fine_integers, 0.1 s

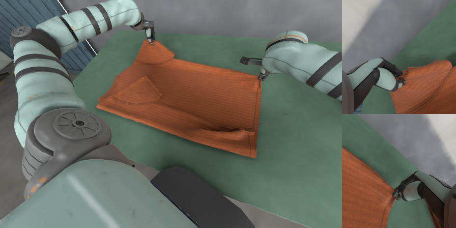R 636 39 57, 2 0 -100, 100 -3 2, 0, tips 12 54 95, 17 34 100, 4 35 100. L 570 538 105, 0 0 -100, -91 -41 0, 1, tips 14 -35 102, 18 -48 104, 4 -49 104. Base. Head 38 50. Camera 167 50 466, 32 39 -86, 60 -79 -14
63563,3914,5674,22431,21813,149,0,1205,5392,9512,1688,3368,10012,407,3534,9999,57047,53760,10478,-26396,17013,74,87,1367,-3509,10250,1771,-4803,10435,358,-4910,10400,0,0,0,6639,8730

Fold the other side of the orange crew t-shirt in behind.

63153,3796,6045,21980,22146,256,50,1707,6780,8447,1587,2161,9213,377,3195,9803,55860,53466,11325,-26167,17374,82,0,1458,-4512,9834,1683,-4103,10205,373,-4666,10289,16,0,0,6637,8729
